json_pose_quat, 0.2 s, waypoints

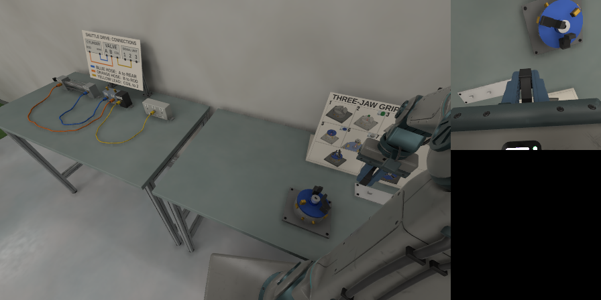R 367 -208 208, 0 -1 -100, 48 88 -1, 17. Base. Camera 3 159 674, 68 7 -73, 11 -99 0
{"arm": {"position": [0.367, -0.208, 0.208], "rotation": [0.001, 0.247, 0.969, -0.003], "gripper": 0.017}, "base": [0.000, 0.000, 0.000]}

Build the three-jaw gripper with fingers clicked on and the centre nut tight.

{"arm": {"position": [0.359, -0.143, 0.214], "rotation": [-0.001, 0.431, 0.902, 0.000], "gripper": 0.000}}
